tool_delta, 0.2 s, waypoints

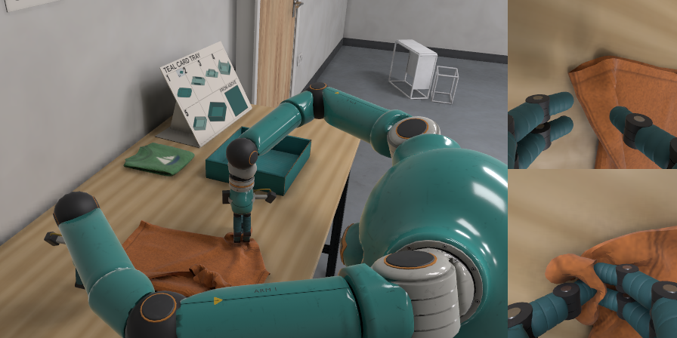R -9 732 970, 1 100 1, 9 1 -100, 0, tips 0 -5 141, 12 8 144, -12 8 145. L -297 672 758, -7 91 42, 18 -40 90, 30, tips 0 23 145, 12 -24 146, -12 -24 146. Base. Camera 1548, 2 48 87, 100 -3 0

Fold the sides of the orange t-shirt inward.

R500500502500500500500t500520488i500482491m500481490 L497497506489503489497t500500501i500502500m500502500 B500500500
